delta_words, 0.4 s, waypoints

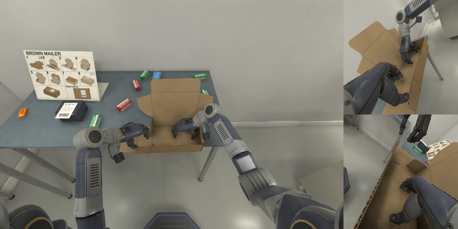R 64 674 413, -1 100 1, -99 -1 14, 76, tips 16 0 124, 21 92 125, 4 90 124, -12 92 122, -28 94 107. L -136 576 329, 14 98 13, -70 19 -68, 45, tips 15 -16 125, 21 -77 125, 4 -77 125, -12 -78 122, -27 -80 110. Base. Head 0 50. Camera 691, 0 76 64, 100 0 0

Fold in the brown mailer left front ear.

R right 2 down 14 near 2 tipaway 0 close 15t499504501i500498501m499500501r500500499l500500500 L right 2 down 49 away 1 tipnear 1 ccw 9 tipleft 1 open 1t500500499i500500500m500500500r500500500l500500500 B500500500 E499499
